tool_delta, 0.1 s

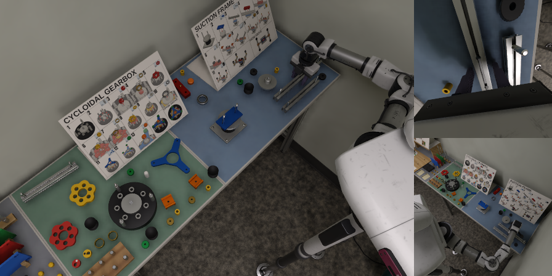R 415 1210 905, 0 100 0, 69 0 -73, 42. Base. Camera 1227, 1 89 45, 100 -1 0

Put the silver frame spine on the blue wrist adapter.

R499500500500500500460
